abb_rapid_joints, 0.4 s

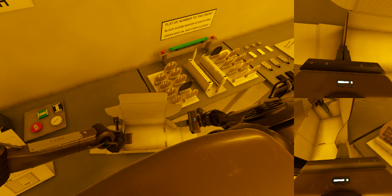R joints 19 69 -96 75 30 45 -127, 317 -327 40, 44 77 -46, 85 -52 -5, 0. L joints 61 12 -116 86 -34 -42 -54, 397 -44 28, 36 -17 -92, -42 -91 1, 2. Torso joints 888. Base. Camera 114 -37 787, 49 -26 -83, -47 -88 0
T_ROB_R: MoveAbsJ [18.6,69.4,-95.7,74.8,29.9,44.8,-127.1], vmax, fine, tool0;
T_ROB_R: g_MoveTo 0.0;
T_ROB_L: MoveAbsJ [60.7,12.1,-116.1,86.4,-34.2,-42.1,-54.2], vmax, fine, tool0;
T_ROB_L: g_MoveTo 2.4;
Set_torso [888.1];
Set_base [0.0,0.0,0.0];

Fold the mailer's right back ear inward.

T_ROB_R: MoveAbsJ [12.7,69.8,-94.1,90.1,34.8,22.0,-125.5], vmax, fine, tool0;
T_ROB_R: g_MoveTo 0.4;
T_ROB_L: MoveAbsJ [60.6,12.1,-117.6,86.3,-31.1,-43.2,-55.0], vmax, fine, tool0;
T_ROB_L: g_MoveTo 0.1;
Set_base [0.0,-0.1,0.0];
